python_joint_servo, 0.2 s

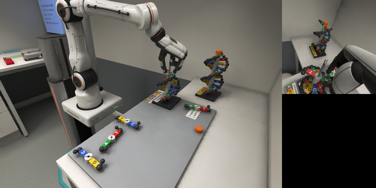R joints -8 -7 106 15 66 -54, 519 205 1120, -15 20 -97, 81 59 0, 15, tips 22 40 176, 22 90 178, 9 64 90, -15 60 80, -32 59 73. Torso joints 446. Base. Camera 819 -453 1373, -52 70 -48, 80 59 -1
arm.servo_j([-0.141, -0.127, 1.852, 0.267, 1.158, -0.935])
arm.gripper.move(0.015)
arm.move_thumb(0.022, 0.040, 0.176)
arm.move_index(0.022, 0.090, 0.178)
arm.move_middle(0.009, 0.064, 0.090)
arm.move_ring(-0.015, 0.060, 0.080)
arm.move_little(-0.032, 0.059, 0.073)
torso.move(0.446)
base.move(0.000, 0.000, 0.000)

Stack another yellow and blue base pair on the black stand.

arm.servo_j([-0.009, -0.083, 1.760, 0.255, 1.396, -1.191])
arm.gripper.move(0.029)
arm.move_thumb(0.021, 0.031, 0.176)
arm.move_index(0.022, 0.100, 0.178)
arm.move_middle(0.009, 0.063, 0.097)
arm.move_ring(-0.015, 0.058, 0.086)
arm.move_little(-0.031, 0.057, 0.078)
